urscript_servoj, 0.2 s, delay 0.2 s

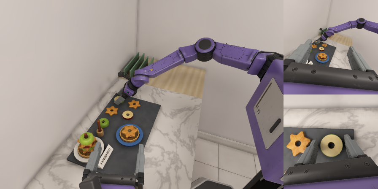R joints 92 25 54 58 79 32 29, 748 -213 33, 60 10 -79, 15 -99 0, 70. L joints 144 62 15 89 53 -84 96, 538 284 332, 21 -98 -7, -98 -21 6, 94. Torso joints 741. Camera 438 504 709, 18 -75 -64, -96 -27 5
servoj([1.6025, 0.4341, 0.9425, 1.0188, 1.3793, 0.5546, 0.5064]) # right
rq_move(66) # right
servoj([2.5158, 1.0734, 0.2699, 1.5500, 0.9186, -1.4727, 1.6820]) # left
rq_move(0) # left
set_torso([0.741])

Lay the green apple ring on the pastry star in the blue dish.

servoj([1.6143, 0.4385, 0.9412, 1.0307, 1.3773, 0.5621, 0.5084]) # right
rq_move(106) # right
